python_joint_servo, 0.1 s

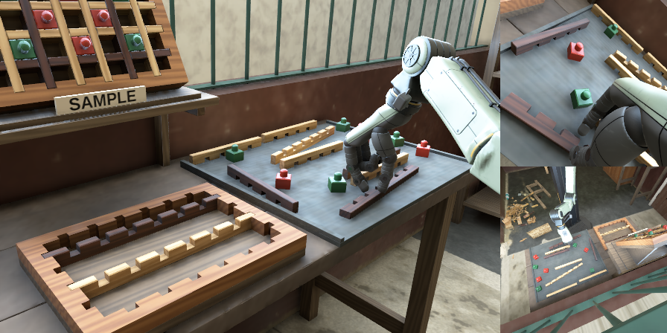R joints 49 25 90 13 -96 -34, 492 -394 33, -25 5 -97, 95 -20 -25, 8, tips 20 37 148, 21 75 150, 8 52 90, -13 48 80. Torso joints 578. Base. Camera 310 444 393, 45 -81 -37, -87 -50 3
arm.servo_j([0.855, 0.431, 1.567, 0.232, -1.679, -0.587])
arm.gripper.move(0.008)
arm.move_thumb(0.020, 0.037, 0.148)
arm.move_index(0.021, 0.075, 0.150)
arm.move_middle(0.008, 0.052, 0.090)
arm.move_ring(-0.013, 0.048, 0.080)
torso.move(0.578)
base.move(0.000, 0.000, 0.000)

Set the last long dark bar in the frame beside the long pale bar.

arm.servo_j([0.865, 0.416, 1.584, 0.249, -1.670, -0.599])
arm.gripper.move(0.007)
arm.move_thumb(0.019, 0.038, 0.149)
arm.move_middle(0.008, 0.052, 0.089)
arm.move_ring(-0.013, 0.048, 0.079)
